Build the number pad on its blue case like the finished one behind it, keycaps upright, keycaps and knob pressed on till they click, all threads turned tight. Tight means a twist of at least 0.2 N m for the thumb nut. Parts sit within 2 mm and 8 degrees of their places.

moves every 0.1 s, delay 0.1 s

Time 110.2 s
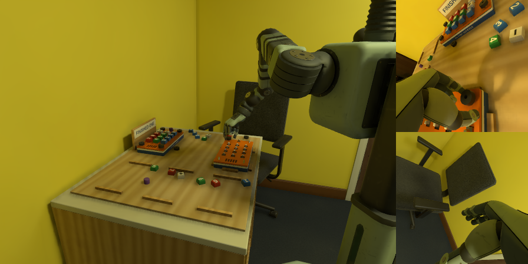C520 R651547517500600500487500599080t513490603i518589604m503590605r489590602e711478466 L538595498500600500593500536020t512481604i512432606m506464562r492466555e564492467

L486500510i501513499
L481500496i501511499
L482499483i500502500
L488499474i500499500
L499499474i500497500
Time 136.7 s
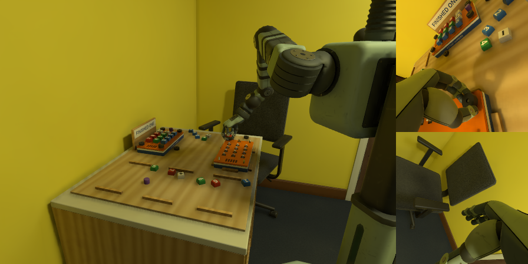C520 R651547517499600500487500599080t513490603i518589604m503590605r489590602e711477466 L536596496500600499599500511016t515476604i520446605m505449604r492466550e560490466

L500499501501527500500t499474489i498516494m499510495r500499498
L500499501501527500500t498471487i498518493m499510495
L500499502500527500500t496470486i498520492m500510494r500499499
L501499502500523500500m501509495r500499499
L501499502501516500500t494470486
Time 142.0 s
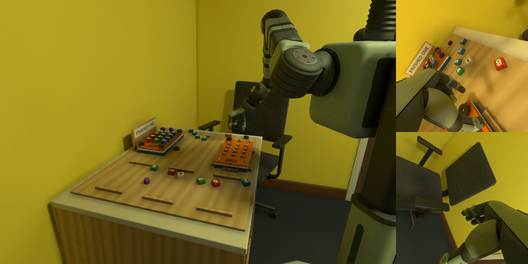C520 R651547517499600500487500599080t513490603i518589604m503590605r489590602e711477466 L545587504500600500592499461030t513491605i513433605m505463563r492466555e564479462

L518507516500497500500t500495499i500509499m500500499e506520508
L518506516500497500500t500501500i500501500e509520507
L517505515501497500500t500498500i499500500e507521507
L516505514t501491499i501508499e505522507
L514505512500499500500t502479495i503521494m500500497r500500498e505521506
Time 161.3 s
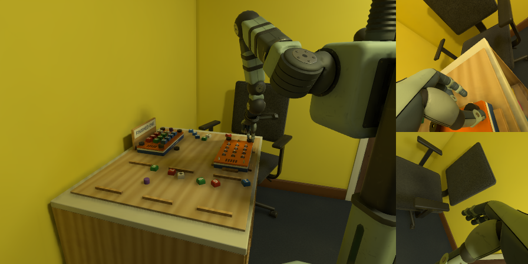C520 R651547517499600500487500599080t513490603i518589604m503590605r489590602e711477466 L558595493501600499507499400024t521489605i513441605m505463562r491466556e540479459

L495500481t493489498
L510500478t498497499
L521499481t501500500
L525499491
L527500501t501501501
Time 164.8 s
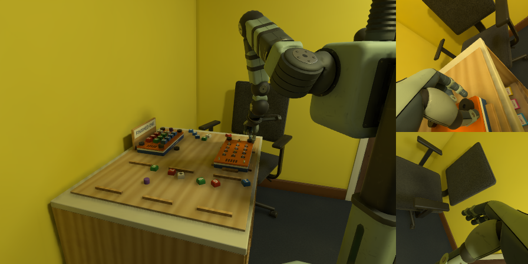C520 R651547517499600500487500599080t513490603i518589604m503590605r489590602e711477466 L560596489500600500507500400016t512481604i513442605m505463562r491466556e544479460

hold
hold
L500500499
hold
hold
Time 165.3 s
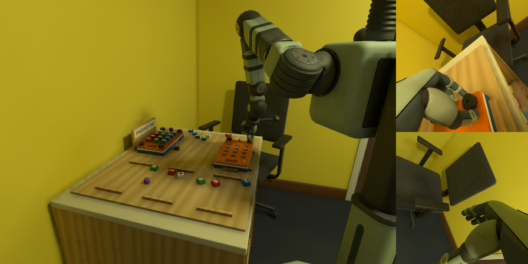C520 R651547517499600500487500599080t513490603i518589604m503590605r489590602e711477466 L558596489500600500507500400016t512481604i512441605m505463562r491466556e543479459

L499500500
hold
hold
hold
L501499487
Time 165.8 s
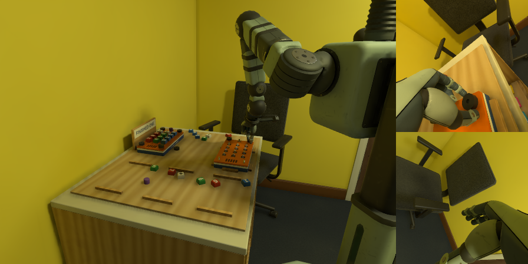C520 R651547517499600500487500599080t513490603i518589604m503590605r489590602e711477466 L558596489500600500507500400016t512481604i512441605m505463562r491466556e542479459

L504498479
L512498486
L519500497i501510499
L515500508i503515499
L504499517i502513499
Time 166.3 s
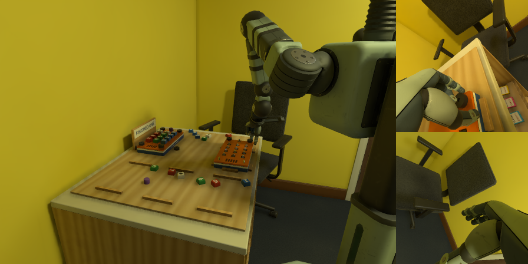C520 R651547518500600500487500599080t513490603i518589604m503590605r489590602e711477466 L563596486500600500507500400018t512481604i512436605m505463562r491466556e547479460

L489499520i501503500
L478500517i500498500
L475500507
L474499497
L482499488t492491499
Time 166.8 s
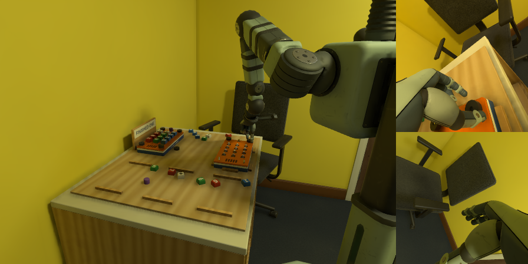C520 R651547517499600500487500599080t513490603i518589604m503590605r489590602e711477466 L556595492500600499508499400024t518489605i513441605m505463562r491466556e542479459

L496500481501501500500t495491499
L511500478t499498500
L521499481t501500500
L525499491
L528500500t501501500
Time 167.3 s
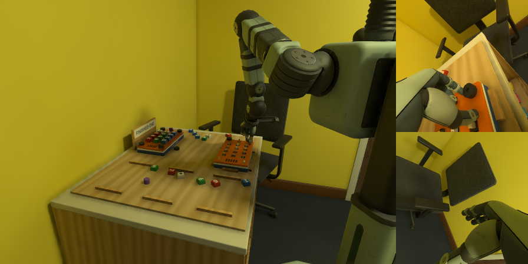C520 R651547517500600500487500599080t513490603i518589604m503590605r489590602e711477466 L557595485499600501507501400020t512480604i511431605m505463562r491466556e542479459

L519500509i502514500
L504499517500500500500i501513499
L488499520i500503500
L478500517i500499500
L475500507
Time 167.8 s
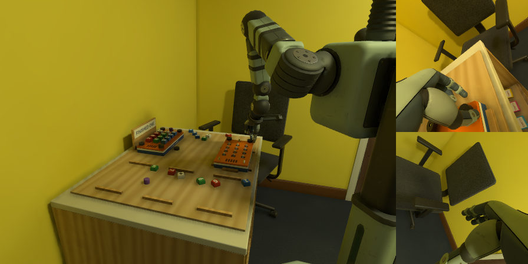C520 R652547517499600500487500599080t513490603i518589604m503590605r489590602e711477466 L561595492500600500507500400017t514482605i513443605m505463562r491466556e547479460

L474500497
L482500488t491492499e481501494
L495500481t494491499
L510500478t499497500
L521499481t501500500
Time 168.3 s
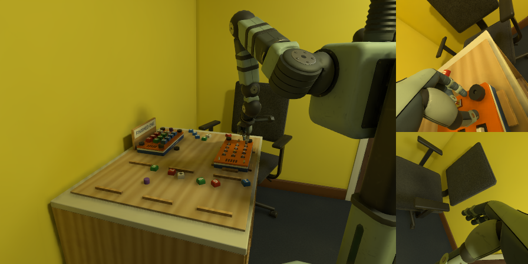C520 R651547518500600500487500599080t513490603i518589604m503590605r489590602e711478466 L554596487500600500507500400015t511480604i513441605m505463562r491466556e538479457

L526499491
L528500501
L519500509i503514499
L504499517i502512499
L488499520i500503500
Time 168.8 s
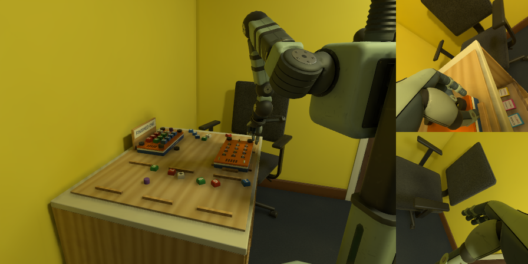C520 R652547517499600500487500599080t513490603i518589604m503590605r489590602e711478466 L564595488500600500507500400016t512481604i513441605m505463562r491466556e549479461

L477500517i499499500
L475500507
L475500497
L481500488t491491499
L495500481t493490499
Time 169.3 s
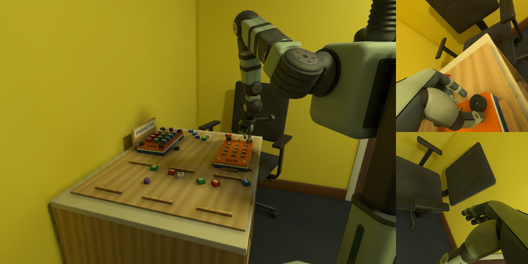C520 R651547517499600500487500599080t513490603i518589604m503590605r489590602e711478466 L554596492500600500507500400020t515485605i512441605m505463562r491466556e540479458

L510500478t498497500
L521500481t501500500
L525500491
L528500500t501501500
L519500509i503514500
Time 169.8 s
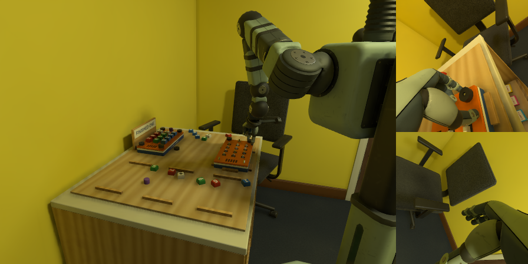C520 R651547518500600500487500599080t513490603i518589604m503590605r489590602e711478466 L560596485500600501508501400021t512480604i511429605m505463562r491466556e545479460

L504499517i502513499
L489499520i500503500
L478500517i500499500
L474500507
L474499497
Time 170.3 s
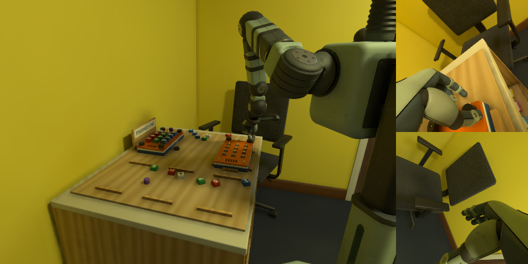C520 R651547517499600500487500599080t513490603i518589604m503590605r489590602e711477466 L559596493501600500507500400021t519486605i513441605m505463562r491466556e545479460

L481500487t491493499
L492500481t490490499
L509501478t497497499
L521500481t499500500
L526499491
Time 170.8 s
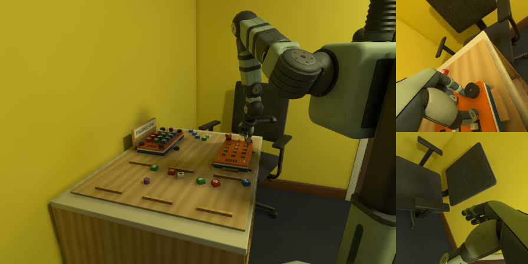C520 R651547518500600500487500599080t513490603i518589604m503590605r489590602e711478466 L556596485500600500507500400016t512480604i513439605m505463562r491466556e540479458

L526499500t501501501
L514499508i503511499
L493500511i503515499
L488499508i501510499
L492498502i500506499
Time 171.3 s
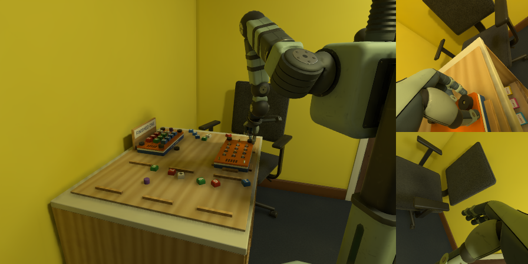C520 R652547517499600500487500599080t513490603i518589604m503590605r489590602e711478466 L560596489500600500507500400016t513481605i514441605m505463562r491466556e546479460

L497494500
L499490499
L501486498i500502500
L501485498i499498501
L500490499i499496501
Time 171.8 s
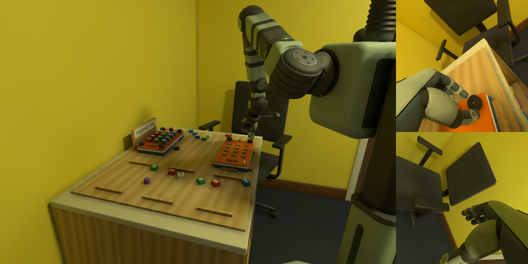C520 R651547517499600500487500599080t513490603i518589604m503590605r489590602e711478466 L559591488500600500507500400014t513481605i513445605m505463562r491466556e544476457

L499496500
Li500498500
hold
Li500499500
hold
L500499498
hold
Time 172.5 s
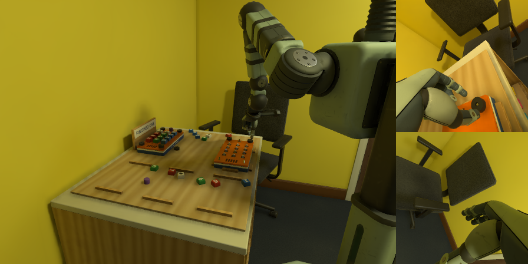C520 R651547517499600500487500599080t513490603i518589604m503590605r489590602e711478466 L559590489500600500507500400016t513481605i513441605m505463562r491466556e544473456

hold
L500499499
Lt500503500i500495501m500500504
Lt500512501i502486502m499499518
Lt500522500i504477500m498481535
Lt500525498i504478498m498453537
Lt500519497i505484497m501451523
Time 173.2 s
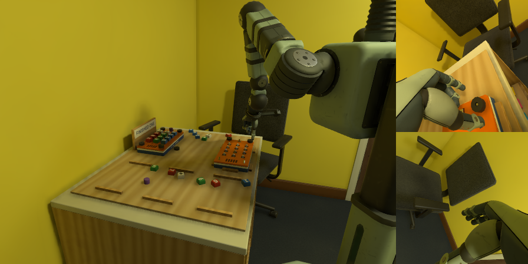C520 R651547517499600500487500599080t513490603i518589604m503590605r489590602e711478466 L559589489500600500507500400045t513496606i515422607m504455591r491466556e545473456

Lm502468506
Lm502485500
hold
L500500499500499500500t500494501i501501500m500503500
L500500499500491500500t500490501i500505501m500509500
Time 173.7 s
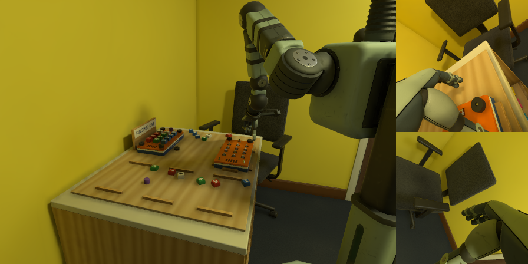C520 R651547517499600500487500599080t513490603i518589604m503590605r489590602e711478466 L559589489500600500507500400081t513510603i520411604m505411605r491466556e545473456

L500501498499481499500t500488501i500508501m500511500
L501501498499472499500t500488501i500509501m500511500
L501500499500467500500t500489500i500510500m500511500
L500500499500463500500t500489500i500510500m500511500e529512508
L499501499500461500500t500489500i500511500m500511500e511515509
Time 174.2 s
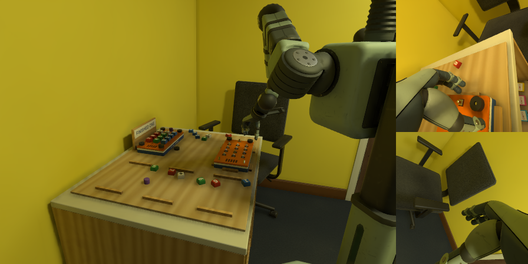C520 R651547517499600500487500599080t513490603i518589604m503590605r489590602e711478466 L559590488500600499550500413054t513493605i520424606m505428605r491466556e561474459

L498501499500462500500t500495500i500511500m500507500e503516509
L498501499500465500500t500497500i500511500m500505500
L499500499500469500500t500497500i500504500m500504500
L500500498500474500500t500497500i500503500
L499503498500484500500t500499500i500502500
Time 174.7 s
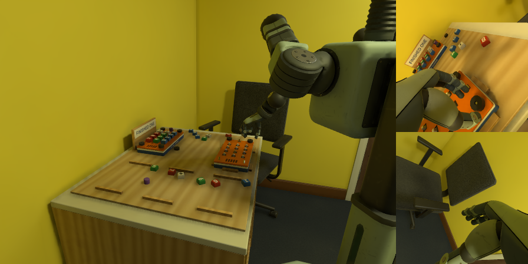C520 R651547518500600500487500599080t513490603i518589604m503590605r489590602e711477466 L559590489500600500592500461034t513484605i520438606m505438605r491466556e565481463

L499507498t500494499i500505499m500504499r500500499
L498509499t500499500i500501500m500501500r500501500
L499508499m500499500
L499507499t500501500
L500505500m500499500
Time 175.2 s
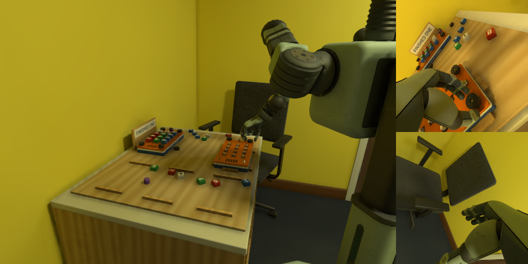C520 R651547517500600500487500599080t513490603i518589604m503590605r489590602e711477466 L559594488500600499595500469029t513482604i520440605m505440605r491467556e566485464

L500503499
L499501499
hold
L499500499
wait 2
L500498500
L501497501501500500500
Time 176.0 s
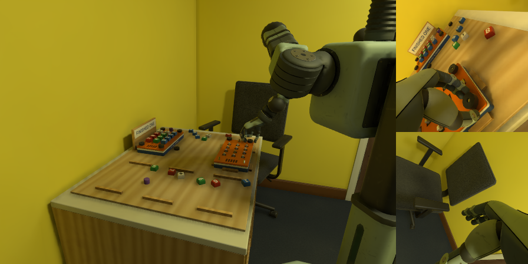C520 R651547517499600500487500599080t513490603i518589604m503590605r489590602e711477466 L559596488500600500595500469029t513482604i520440606m505439605r491467556e567487465

hold
hold
hold
Lt500497500i500504500m500503500
Lt500495500i500506500m500505500
Li500506500m500505500
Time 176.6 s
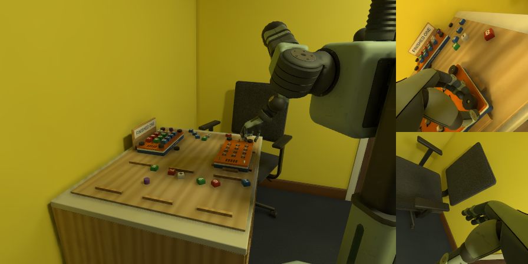C520 R651547517499600500487500599080t513490603i518589604m503590605r489590602e711477466 L559595489500600500595500469026t513480604i520442606m505441605r491467556e567486465

Lt500496500i500505500m500505500
Lt500496500i500501499m500505500
Lt501489497i499507498m500505498r500499499
Lt502477491i498514495m500510495r500500498
Lt503475490i498515495m499511494r500500497
L499500499500506500500t503478492i498513496e493501501
L499499499500517500500r500500498e485501501
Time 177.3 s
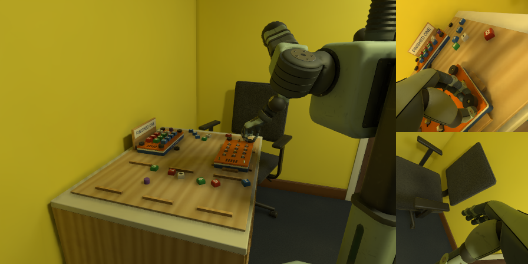C520 R651547517499600500487500599080t513490603i518589604m503590605r489590602e711477466 L559595489500600500595500469017t512475604i520445605m505446605r491466554e567487465

L499499499501524500500m500509496r500500498
L499499499501526500500t502479492i498514495r500500498
L500499499501527500500t500477491i499515495r500500498
L500499500500527500500t499474489i499517494m501509496r500499498
L501499501500527500500t497472487i498519493m500510495r500499498
